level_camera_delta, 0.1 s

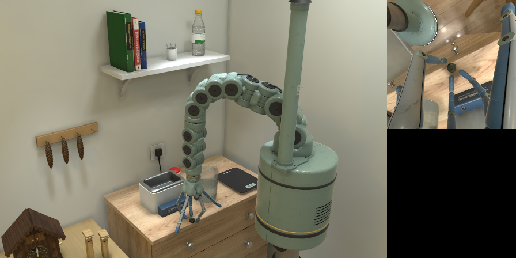R -5 1053 1513, -1 100 1, -72 -2 70, 43, tips 0 -28 191, 138 -45 166, 16 22 191, -16 22 192, -134 -44 170. Camera 1072, 0 38 92, 100 0 0

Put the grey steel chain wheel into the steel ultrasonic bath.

R499506501500500500501t500500500i500500500m500501500r500500500l496498495
